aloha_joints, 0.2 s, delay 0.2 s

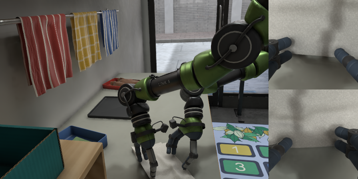R joints -27 -1 77 44 -68 58, 440 41 23, 36 19 -91, 58 -81 6, 66, tips 0 -42 146, 12 41 147, -12 41 147. L joints -18 31 36 -21 -99 -37, 536 101 27, -3 -6 -100, -54 84 -3, 66, tips 0 42 145, 12 -41 146, -12 -41 146. Torso joints 761. Base. Camera 397 729 515, 24 -91 -33, -97 -23 -6
[-0.321, 0.545, 0.624, -0.364, -1.733, -0.651, 0.52, 0.000, 0.042, 0.145, 0.012, -0.041, 0.146, -0.012, -0.041, 0.146, -0.469, -0.013, 1.352, 0.766, -1.180, 1.008, 0.52, 0.000, -0.042, 0.146, 0.012, 0.041, 0.147, -0.012, 0.041, 0.147, 0.761, 0.000, 0.000, 0.000]

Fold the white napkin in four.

[-0.333, 0.579, 0.539, -0.379, -1.697, -0.632, 0.53, 0.000, 0.043, 0.145, 0.012, -0.041, 0.146, -0.012, -0.041, 0.146, -0.470, -0.011, 1.342, 0.769, -1.174, 1.001, 0.52, 0.000, -0.042, 0.146, 0.012, 0.041, 0.147, -0.012, 0.041, 0.147, 0.761, 0.000, 0.000, 0.000]
